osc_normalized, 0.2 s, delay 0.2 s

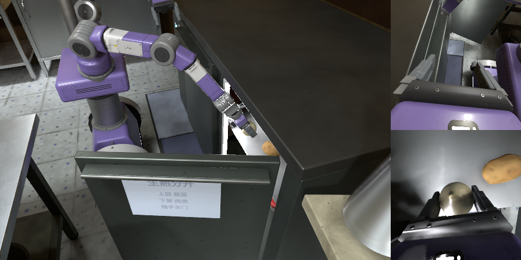R 632 -444 493, 59 0 -81, 0 -100 0, 72. L 388 10 854, 3 -77 -63, -100 2 -8, 94. Camera 170 -1304 1321, 18 73 -65, 96 -27 -4

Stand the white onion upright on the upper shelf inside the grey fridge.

[0.013, 0.003, -0.063, 0.000, 0.000, 0.000, -0.37, 0.000, 0.001, 0.000, 0.000, 0.000, 0.000, -1.00]
